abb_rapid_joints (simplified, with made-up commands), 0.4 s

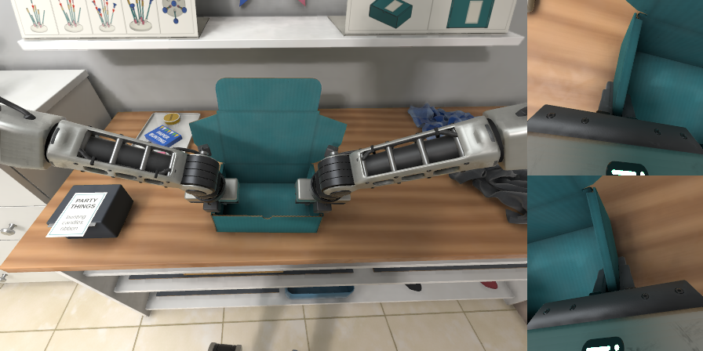R joints 91 26 -125 104 54 -54 94, 464 -97 21, 39 4 -92, 6 -100 -1, 13. L joints 85 36 -118 110 48 -62 95, 450 141 22, 40 3 -92, 6 -100 0, 9. Torso joints 405. Base. Head 4 48. Camera 116 6 497, 67 5 -74, 7 -100 0
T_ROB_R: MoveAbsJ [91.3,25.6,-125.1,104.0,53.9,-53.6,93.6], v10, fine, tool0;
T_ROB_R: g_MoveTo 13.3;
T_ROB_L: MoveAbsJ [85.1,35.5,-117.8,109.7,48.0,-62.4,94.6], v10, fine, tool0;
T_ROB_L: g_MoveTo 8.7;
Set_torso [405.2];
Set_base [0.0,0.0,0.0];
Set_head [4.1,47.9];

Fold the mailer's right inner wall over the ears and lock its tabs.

T_ROB_R: MoveAbsJ [90.9,25.5,-125.2,104.1,51.2,-54.7,94.9], v10, fine, tool0;
T_ROB_R: g_MoveTo 13.2;
T_ROB_L: MoveAbsJ [84.8,35.7,-118.1,110.4,45.0,-62.9,96.1], v10, fine, tool0;
T_ROB_L: g_MoveTo 6.0;
Set_torso [404.4];
Set_base [0.0,0.1,0.0];
